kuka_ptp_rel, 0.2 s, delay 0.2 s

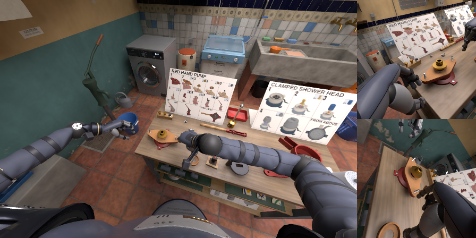R joints 47 33 -77 125 25 -72 35, 410 -11 95, 13 -7 -99, 66 75 3, 52, tips 15 1 125, 15 92 126, 6 44 74, -10 40 66, -21 40 59. L joints 1 69 -21 100 123 -38 -43, 457 298 99, -1 -51 -86, -83 49 -28, 26, tips 15 -26 125, 24 -67 125, 6 -67 125, -10 -40 66, -22 -39 59. Torso joints 790. Base. Head 5 50. Camera 127 6 647, 64 5 -77, 8 -100 0

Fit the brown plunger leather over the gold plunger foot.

R: PTP_REL {A1 -2.45, A2 1.13, A3 -2.36, A4 -0.89, A5 -5.23, A6 1.84, A7 -0.51}
R: GRIP(52.1)
L: GRIP(26.4)
